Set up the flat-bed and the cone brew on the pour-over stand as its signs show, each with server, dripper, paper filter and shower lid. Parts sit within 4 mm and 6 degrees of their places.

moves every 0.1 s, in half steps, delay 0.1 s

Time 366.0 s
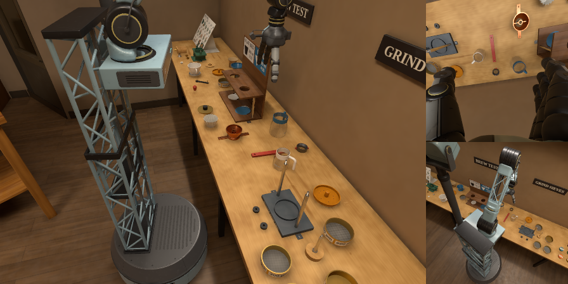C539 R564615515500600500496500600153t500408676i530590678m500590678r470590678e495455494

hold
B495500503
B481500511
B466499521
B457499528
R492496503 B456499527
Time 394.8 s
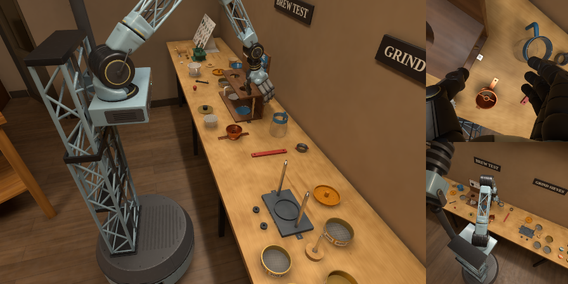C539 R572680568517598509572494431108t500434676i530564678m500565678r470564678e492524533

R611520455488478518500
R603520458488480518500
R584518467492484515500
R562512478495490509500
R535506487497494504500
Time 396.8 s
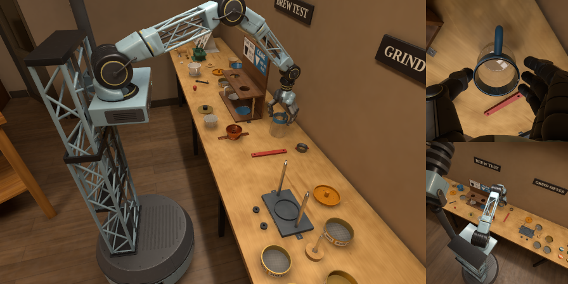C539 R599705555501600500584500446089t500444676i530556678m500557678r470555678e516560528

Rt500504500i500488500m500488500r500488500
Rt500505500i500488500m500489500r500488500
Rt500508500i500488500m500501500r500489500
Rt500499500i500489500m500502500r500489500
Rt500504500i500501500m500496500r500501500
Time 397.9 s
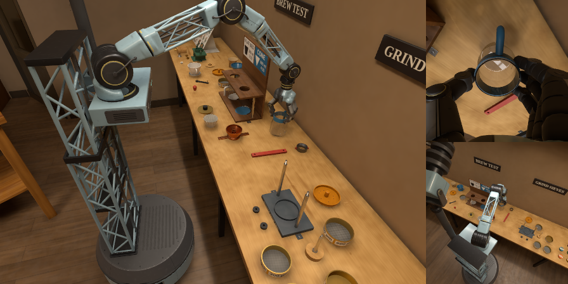C539 R599701556501600500584500446074t500451676i530537677m500549678r470537678e515556528

R500436498
R500452498
R500474500
R500488500
R500496500
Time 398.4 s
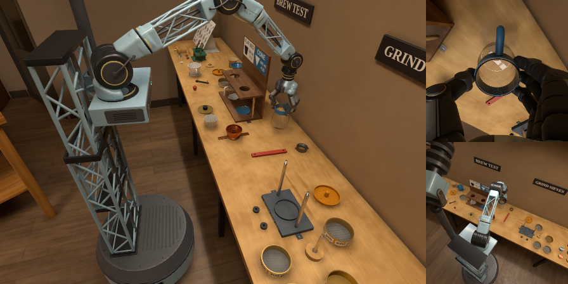C539 R599690556501600500584499446074t500451676i530537677m500549678r470537678e512549527

hold
hold
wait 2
R498500500
hold
hold
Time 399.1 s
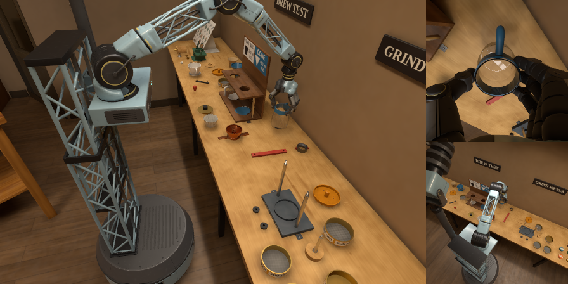C539 R599690556501600500584500446074t500451676i530537677m500549678r470537678e512549527

hold
R498496500500488500500
R498496502500474500500
R497496504500458500500
R495498507502446502500
R495496507502438502500
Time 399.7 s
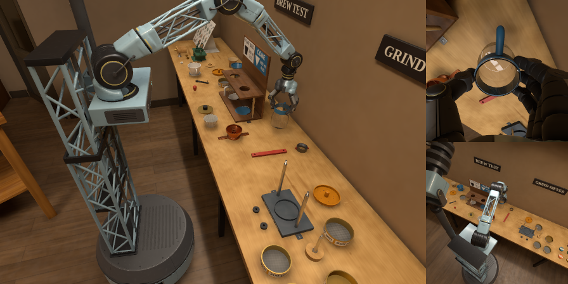C539 R598690557501600500595500467074t500451676i530537677m500549678r470537678e513549524

R495496507502436500500
R493496509500436500500
R491496511500436500500e511500474
R493496511502436500500
R493498509502436502500
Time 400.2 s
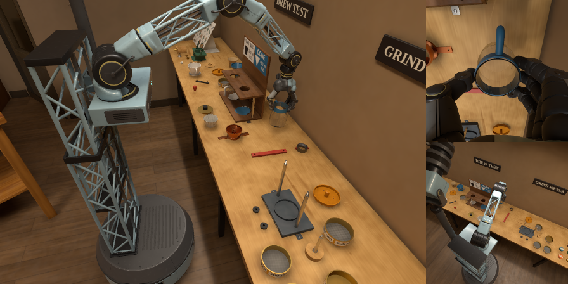C539 R596689559500600501596500528074t500451676i530537677m500549678r470537678e516549517

R491498511502436502500
R492498515502436500500
R492498513500438500500
R491498511500438500500
R492500513502436500500
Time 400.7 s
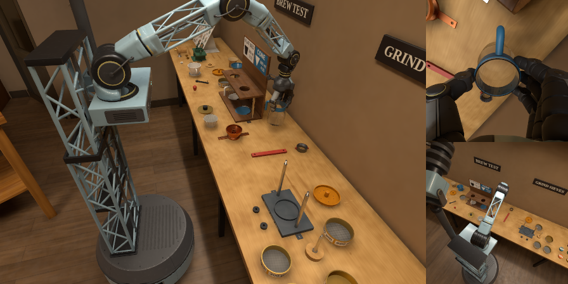C539 R594689563499600501563500578074t500451676i530537677m500549678r470537678e518550512

R491500511502436500500
R491500511500436500500
R492500513500436502500
R491502511502436502500
R493502509502440500500
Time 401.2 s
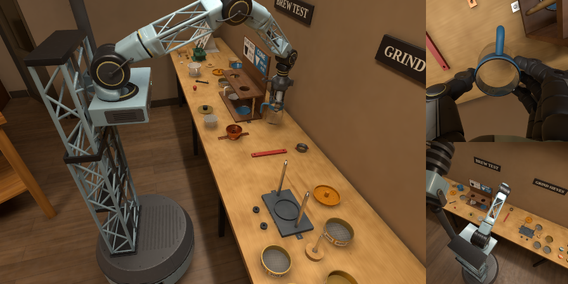C539 R592690566498600501506499600074t500451676i530537677m500549678r470537678e520553508

R493500507500454500500
R495500507500470500500
R498500502500484500500
hold
hold
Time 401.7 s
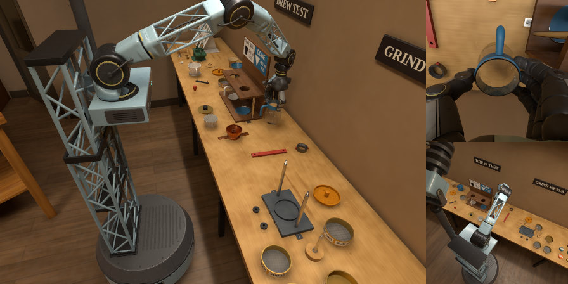C539 R591690567498600500473499596074t500451676i530537677m500549678r470537678e521554507

hold
R500510500
R500524500
R498544502
R498554502502500500500
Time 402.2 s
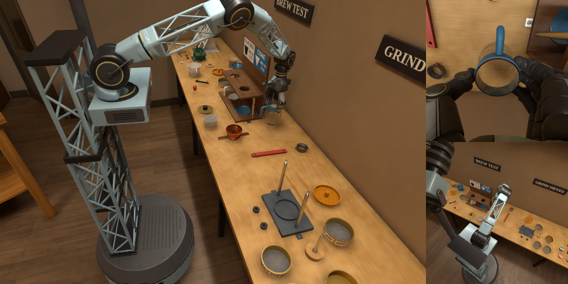C539 R591694568498600500474499596074t500451676i530537677m500549678r470537678e522558508

R500548500
R500536498
R500522500
R498514502t500515498i500494499m500487498r500493499
Rt500505500i500498500m500495500r500498500
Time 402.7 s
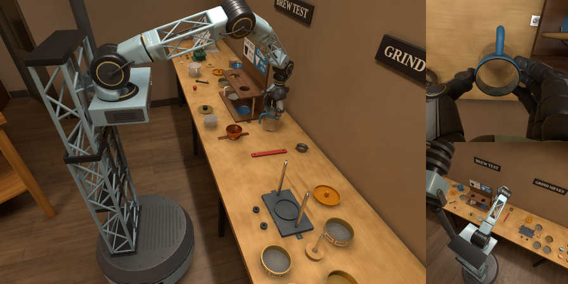C539 R591705568498600501474499596074t500451676i530537677m500549678r470537678e524564509

R500506500t500499500i500501500m500501500r500501500
hold
Ri500501500m500501500r500501500
Rt500499500i500501500m500501500r500501500
Rt500497500i500503500m500503500r500503500
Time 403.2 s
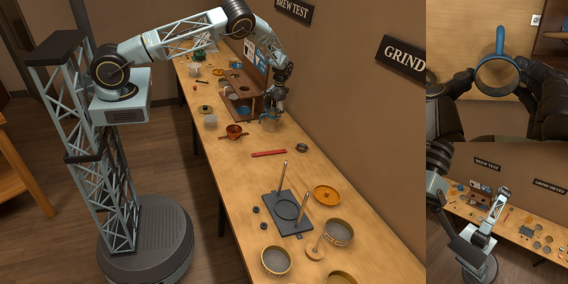C539 R591706568498600501474498596078t500449676i530539677m500551678r470539678e524564509

Rt500493500i500510500m500507500r500510500
Rt500490500i500518500m500509500r500516500
Rt500489500i500517500m500511500r500517500
Rt500490500i500513500m500509499r500514500
Rt500495500
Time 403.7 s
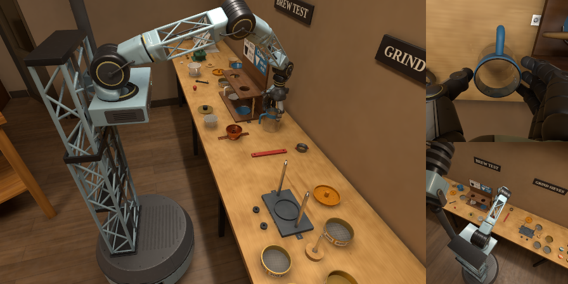C539 R591706568498600501474498596096t500440676i530555678m500560679r470553678e524565509

Rm500501500
R498496500t500501500m500499500
R498488500m500498500
R500476500m500497500
R500456498500504500500
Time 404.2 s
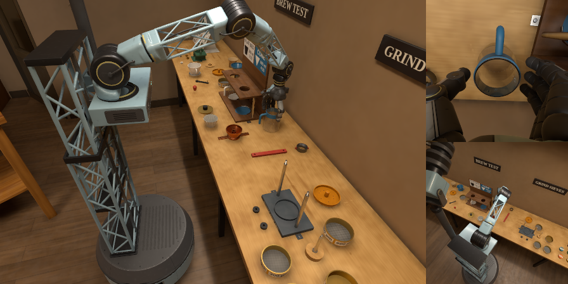C539 R591704568498600501474498596104t500437676i530561678m500563678r470561678e524562508

R498440498501512496500
R496446497503532490500
R491466495506550485500
R489482493508558485500
R491486493510560485500
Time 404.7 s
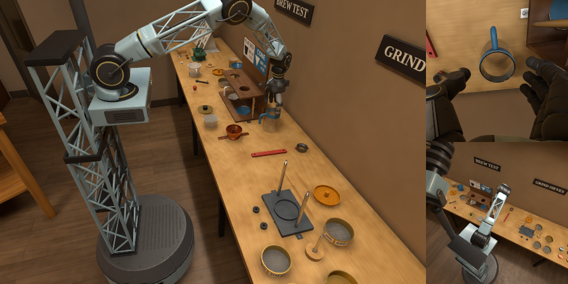C539 R590692568507600504501496600102t500437676i530561678m500562678r470561678e517546511

R489490493512560484500
R489492493514560484500
R489492493518560484500
R487492494520558483500t500498500i500502500m500501500r500502500
R485496492520558485500t500495500i500505500m500505500r500505500
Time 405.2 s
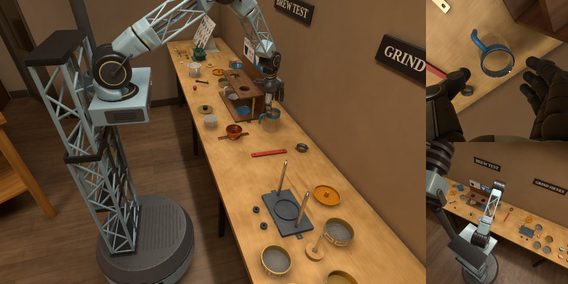C539 R587690566526596509554478581102t500437676i530561678m500562678r470561678e505534523

R483498494520558485500t500491500i500509500m500508500r500509500
R483498494524558485500m500508500
R481500494526558484500
R479504493526556484500m500502500
R479506493528556484500
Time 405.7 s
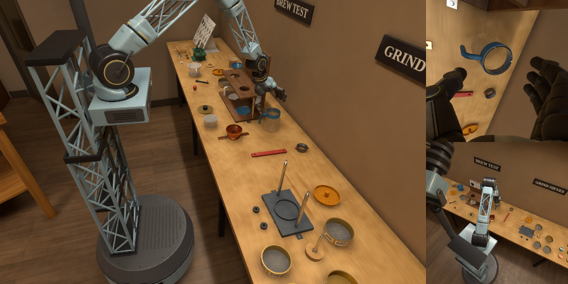C539 R583690565544589512582455534119t500429676i530570678m500570678r470570678e492530541

R479508495532554484500
R481512492536552483500
R481516492538548485500
R481516496540546485500e511518505
R483516496545544486500e525522491
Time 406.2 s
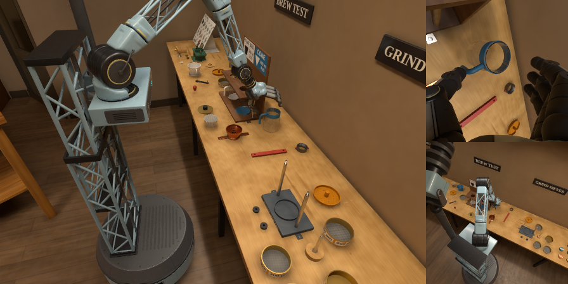C539 R578692563562577513577442474119t500428676i530570678m500570678r470570678e489534548

R484518498549542486500
R485520496551540485500
R486520498551536487500
R486520500553532489500
R486520498555532489500
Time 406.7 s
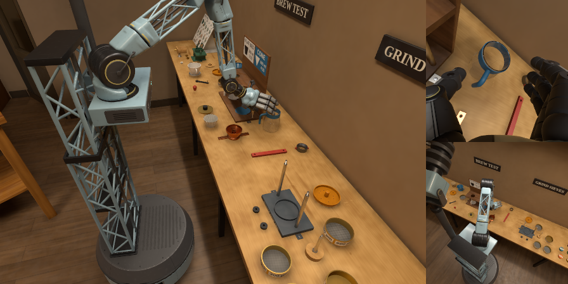C539 R574697563577561518550458424119t500428676i530570678m500570678r470570678e502543539

R488520498557530489500e554562465
R490520499555524489500
R492516501543518492500
R494512501530512496500
R496506501516504496500
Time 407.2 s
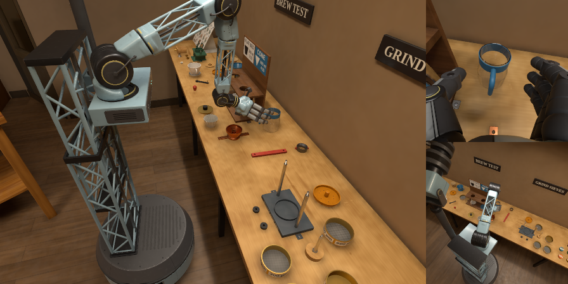C539 R572701563587544522526496404119t500428676i530570678m500570678r470570678e513557531

hold
hold
hold
R509510505
R519524510
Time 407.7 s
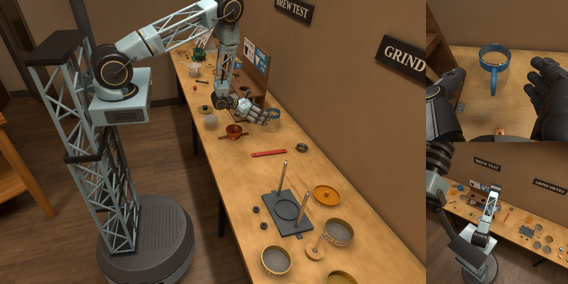C539 R571702563588542523526500403119t500428676i530570678m500570678r470570678e514559531

R532542514
R543556517
R547558518
R544552516500500502500e511552505
R538542513e507540505
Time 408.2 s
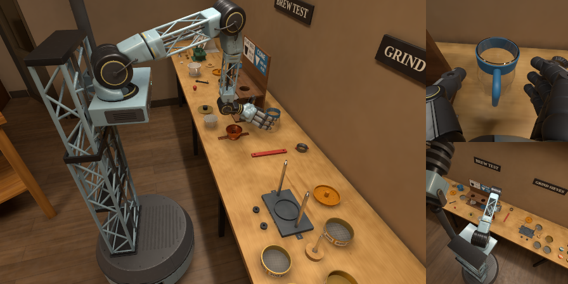C539 R582715567588542523525500403119t500428676i530570678m500570678r470570678e518573532

R534532512t500503500i500497500m500498500r500498500e506532501
R525520509t500506500i500494500m500495500r500494500e502522504
R517512504t500510500i500491500m500492500r500491500
Rt500510500i500489500m500490500r500489500
R502502500t500508500i500489500m500489500r500489500
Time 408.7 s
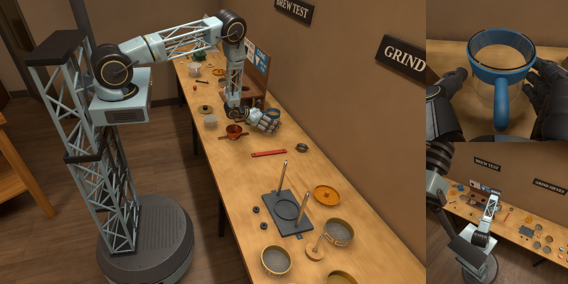C539 R589721569587543523525500403107t500435676i530563678m500564678r470563678e518579533

Rt500506500i500489500m500489500r500489500
Rt500505500i500489500m500488500r500499500
Rt500498500i500488500m500502500r500502500
Rt500495500i500488500
Rt500503500i500500501m500497500r500497500
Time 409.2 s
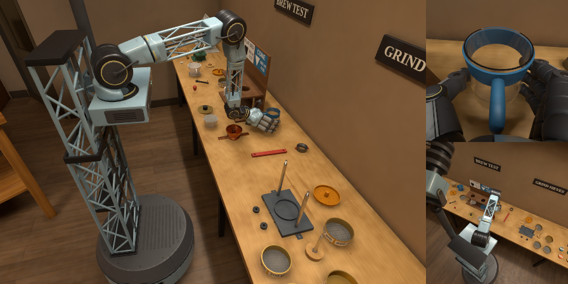C539 R589721569587543523525500403095t500438676i530547678m500556678r470557678e518579533

Rt500514500i500499500m500492500r500492500
Rt500523499i500496499m500488500r500488500
R500498498t500522499i500492499m500489500r500490500
R500490498t500522498i500489498m500486499r500487499
R500478498
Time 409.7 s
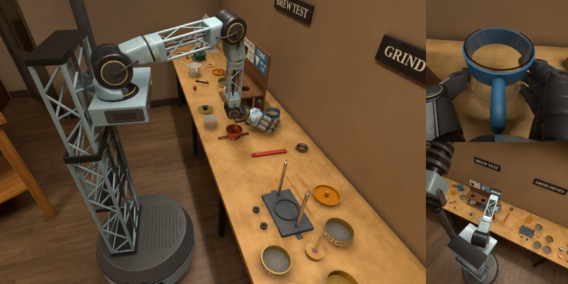C539 R589721569587543523525500403091t500441676i530548678m500555678r470554678e518578533

R500460500i500488499
R500450500i500489499
R500456500
R500470500
R500484500
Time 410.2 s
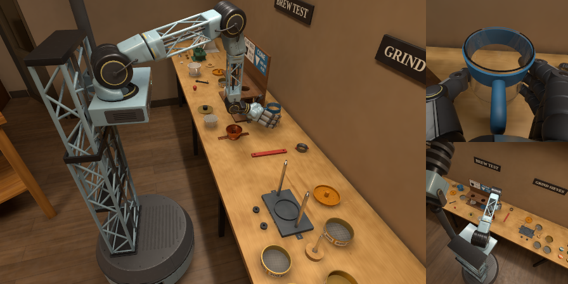C539 R589711569587543523525500403090t500441676i530547678m500555678r470554678e517569531

hold
hold
hold
R495478491500494500500
R489454481500488500500
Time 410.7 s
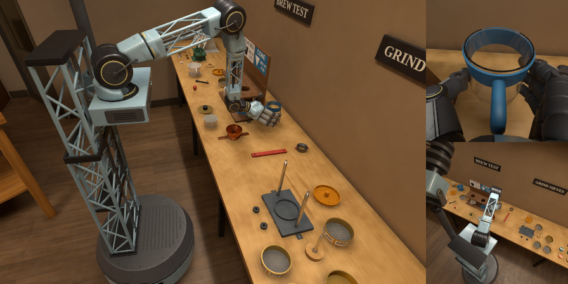C539 R589709569587543524527500404090t500441676i530547678m500555678r470554678e517566530

R481420466500480500500
R476396455500472500500e486394437
R473382451500470500500
R471380451500470500500
R474378453500470502500
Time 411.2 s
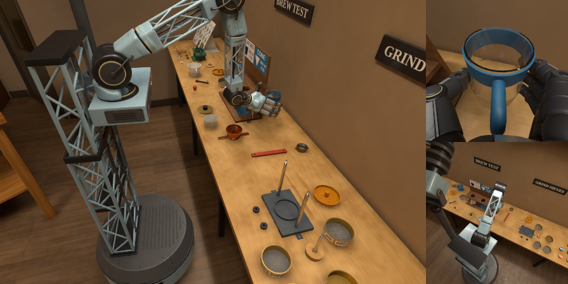C539 R582682558579543544549499413090t500441676i530547678m500555678r470554678e512539513

R474378455500472502500e450384414
R472378457500472500500e439390419
R473384463500474500500e436402424
R480410470500480500500
R485438480500486500500
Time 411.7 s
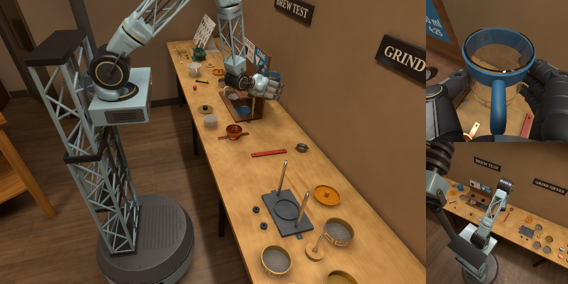C539 R574652548567543560567499426090t500441676i530547678m500555678r470554678e497512493

R495470491
R500490498
R500498500
hold
hold
B500500497
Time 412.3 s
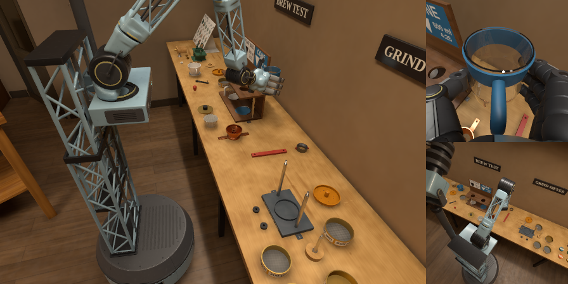C539 R574648547565543562570499428090t500441676i530547678m500555678r470554678e494509490

R500498500 B500500491
B500500484
B500500477
R500498498 B500500471
B500500465
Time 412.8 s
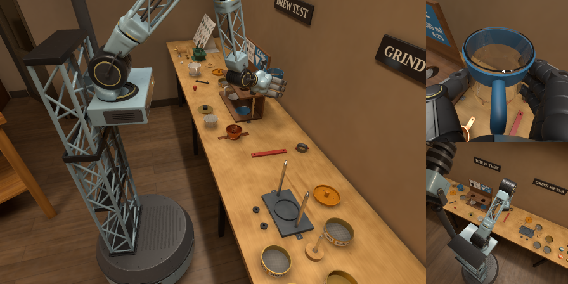C539 R577648537569543559565499424090t500441676i530547678m500555678r470554678e495508483

R500500498 B500500460
R499500496 B500500454
B500500449
R500498498 B500500444
B500500440
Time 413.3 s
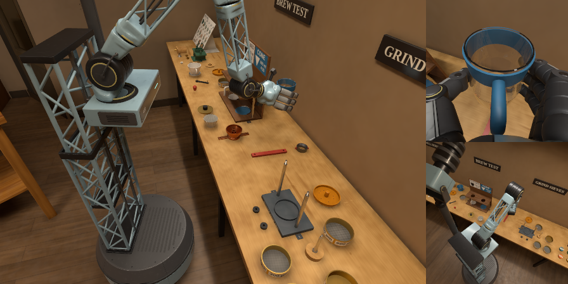C539 R585648504577543546552499414090t500441676i530547678m500555678r470554678e494509464

R500498498 B501500435
B501500432
B500500428
B500500426
B500500424
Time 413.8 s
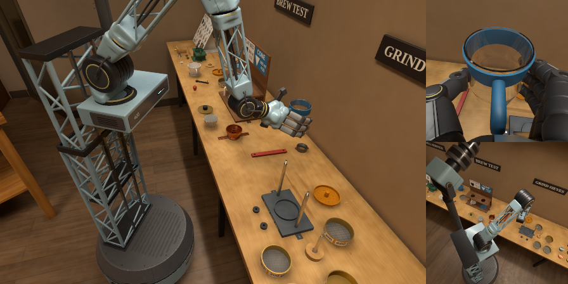C539 R586648454587543525528499404090t500441676i530547678m500555678r470554678e488509438

B500500422
B501500421
R498498498 B501500421
B500500421
B500500421
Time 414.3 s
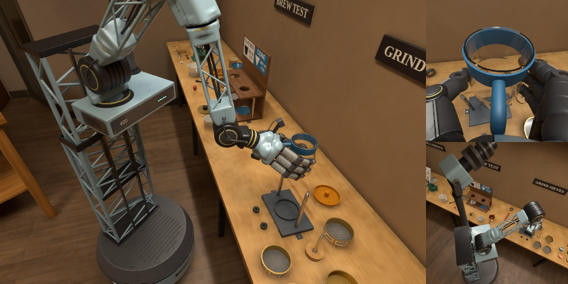C539 R570648397590543498499499400090t500441676i530547678m500555678r470554678e472509411

B500500422
B500500424
B501500426
B501500429
B500500432
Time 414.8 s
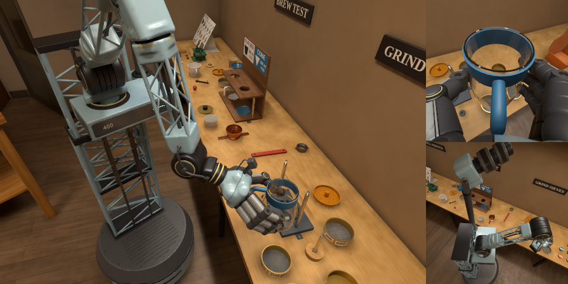C539 R540648350586543472470499405090t500441676i530547678m500555678r470554678e450509391

R500498502 B500500435
B500500439
B500500444
B500500449
R500498502 B501500455
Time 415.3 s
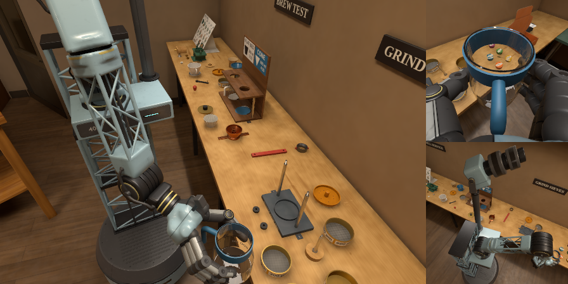C539 R507648319577543453449499414090t500441676i530547678m500555678r470554678e429509381

B501500460
B500500465
B500500471
R500498502 B500500478
B500500485
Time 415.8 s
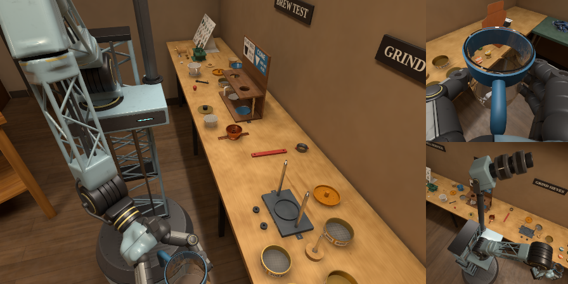C539 R484648305570543443438499422090t500441676i530547678m500555678r470554678e417509377

R504500501 B500500491
R502498504
B497501500
B492500501
B486500501
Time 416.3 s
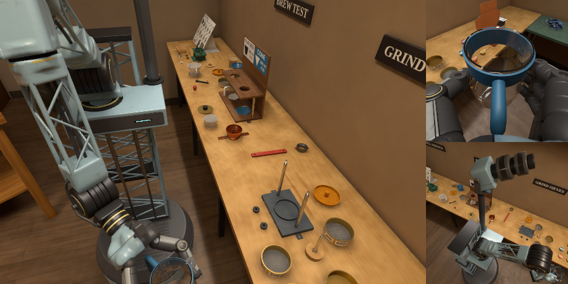C539 R480648304569543441436499424090t500441676i530547678m500555678r470554678e415509378

B481500501
B476500501
B471500502
B467500502
B462500502
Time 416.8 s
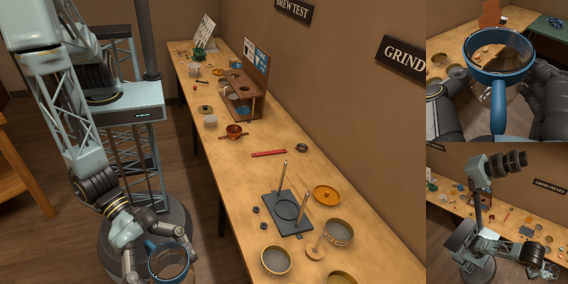C539 R478648314569543441435499424090t500441676i530547678m500555678r470554678e413509388

B458500501
B453500501
B449500500
B446500500
B443500500
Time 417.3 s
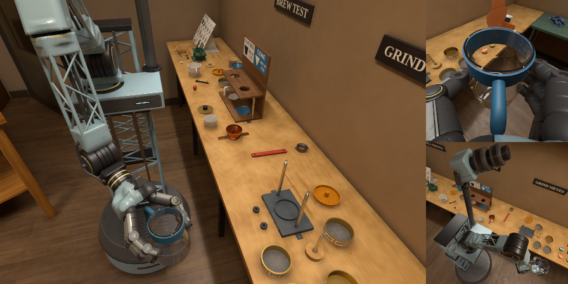C539 R472648341569543442436499423090t500441676i530547678m500555678r470554678e406509417

B439500500
B436500500
B433500500
B431500500
B430500500
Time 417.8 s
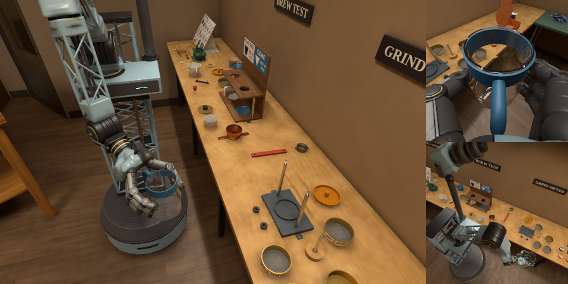C539 R464648374569543442436499423090t500441676i530547678m500555678r470554678e398509451

B429500500
B427500500
B426500500
B426500500
B426500499
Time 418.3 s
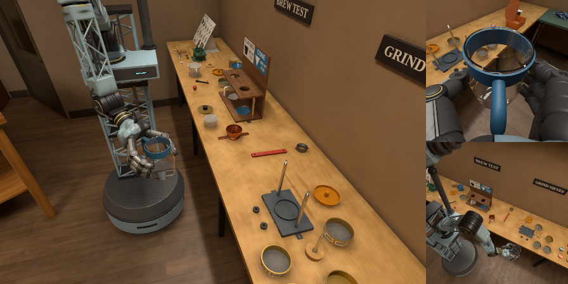C539 R455648413569543441436499423090t500441676i530547678m500555678r470554678e389509490

B426500499
B427500500
B428500500
B429500500
B431500500
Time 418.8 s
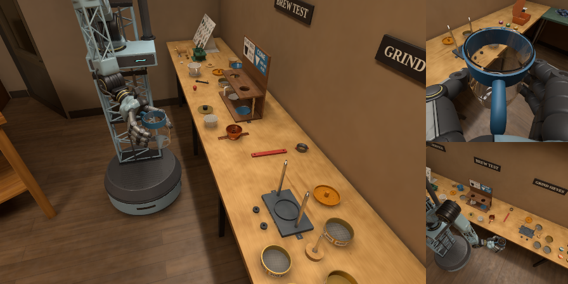C539 R445648452569543441435499424090t500441676i530547678m500555678r470554678e380509529

B433500500
B436500500
B439500500
B442500500
B445500500
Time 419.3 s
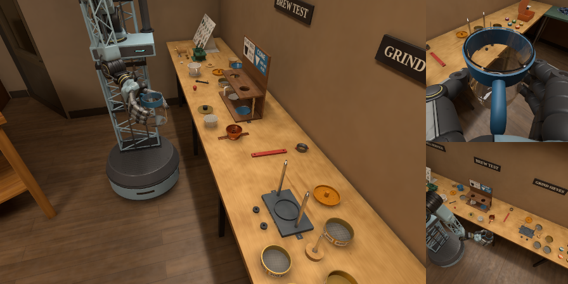C539 R437648487569543441435499424090t500441676i530547678m500555678r470554678e372509563

B448500500
B452500500
B457500500
B462500500
R500500498 B466500500
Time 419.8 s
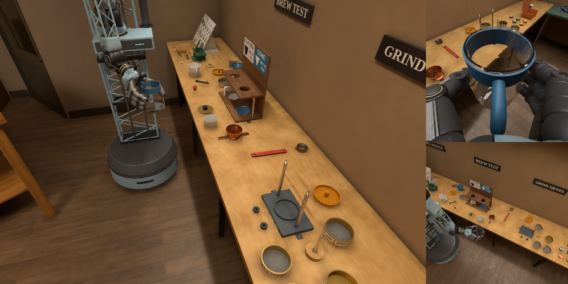C539 R432648510569543441435499424090t500441676i530547678m500555678r470554678e367509583

B470500499
B475500499
B480500500
B486500500
B491500500
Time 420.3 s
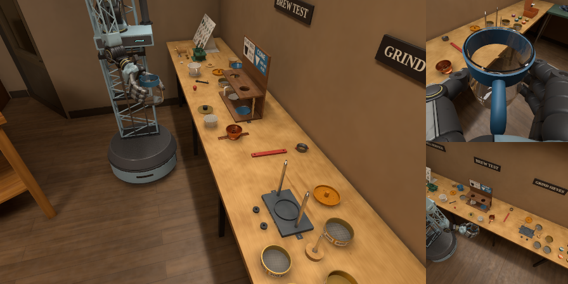C539 R428648526569543441435499424090t500441676i530547678m500555678r470554678e363509600

hold
B499500504
B500500514
B500500527
R502498504 B500500538
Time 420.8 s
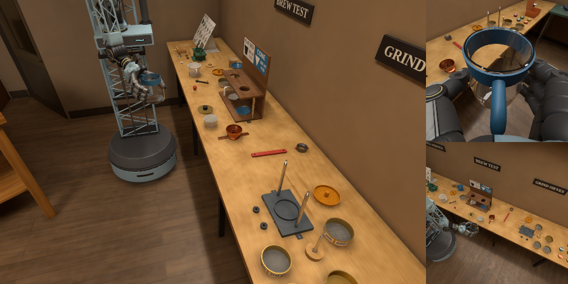C539 R432648530570543444438499422090t500441676i530547678m500555678r470554678e367509602

B500500549
R502498502 B500500558
B500500564
R502498502 B500500568
B500500571
